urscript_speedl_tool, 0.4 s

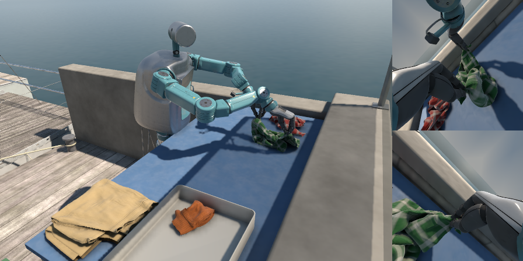R 427 630 1198, 18 98 -10, 86 -21 -47, 0, tips 15 37 125, 22 50 126, 3 48 125. L 325 630 1382, 14 99 -9, -81 17 57, 0, tips 15 -37 124, 21 -50 126, 6 -48 125. Base. Camera 752, -1 46 89, 100 3 0

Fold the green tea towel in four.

speedl(in_tool([-0.003, -0.001, -0.006, 0.00, 0.00, -0.02]), a=5) # right
rq_move(255) # right
set_thumb([0.000, 0.000, 0.000]) # right
set_index([0.000, 0.000, 0.000]) # right
set_middle([0.000, 0.000, 0.000]) # right
speedl(in_tool([0.001, -0.002, -0.005, 0.00, 0.00, 0.00]), a=5) # left
rq_move(255) # left
set_thumb([0.000, 0.000, 0.000]) # left
set_index([0.000, 0.000, 0.000]) # left
set_middle([0.000, 0.000, 0.000]) # left
set_base([0.000, 0.000, 0.000])
